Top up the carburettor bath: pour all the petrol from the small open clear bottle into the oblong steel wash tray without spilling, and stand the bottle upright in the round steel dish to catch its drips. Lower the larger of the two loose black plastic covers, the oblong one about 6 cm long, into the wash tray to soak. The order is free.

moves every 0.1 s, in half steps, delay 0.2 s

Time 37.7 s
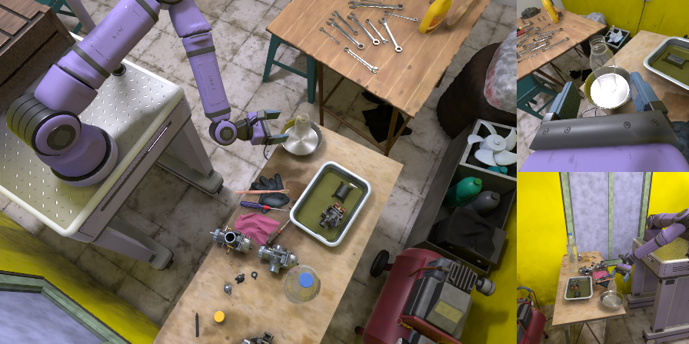C567 R506737388591531526527500404080e431648443

hold
hold
hold
hold
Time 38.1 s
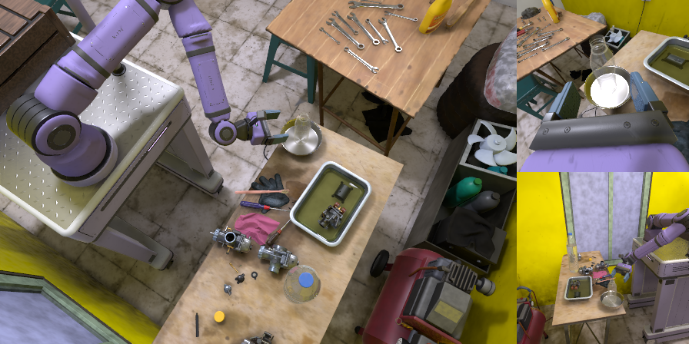C567 R506737388591531526527500404080e431648443

hold
hold
hold
hold
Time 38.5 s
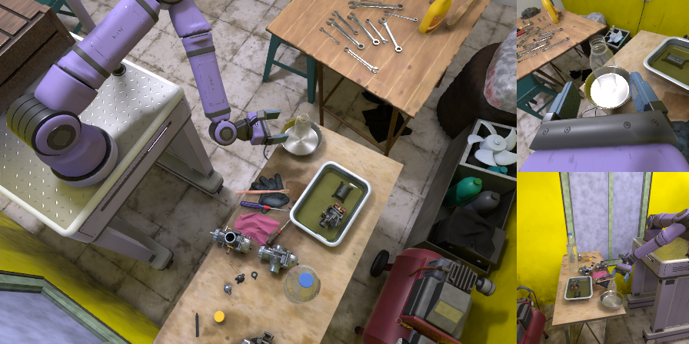C567 R506737388591531526527500404080e431648443

hold
hold
hold
hold
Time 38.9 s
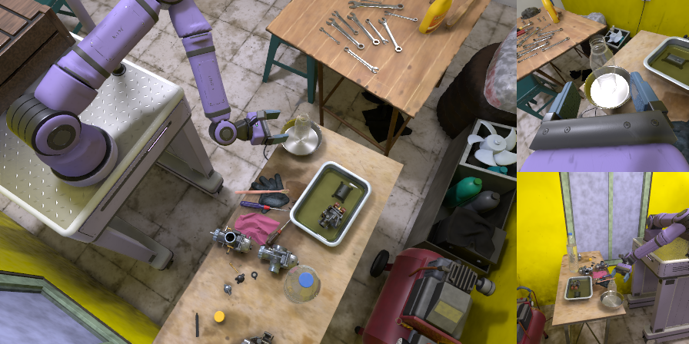C567 R506737388591531526527500404080e431648443

hold
hold
hold
hold
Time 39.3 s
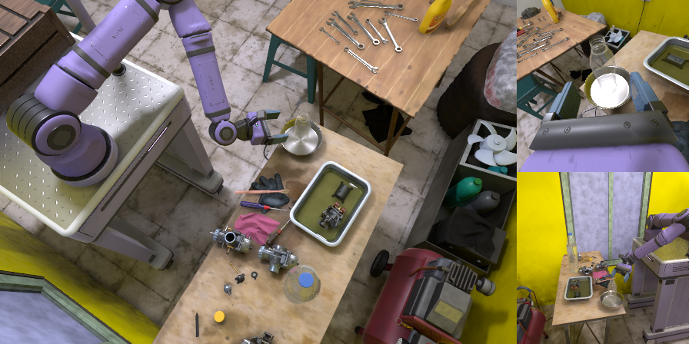C567 R506737388591531526527500404080e431648443

done
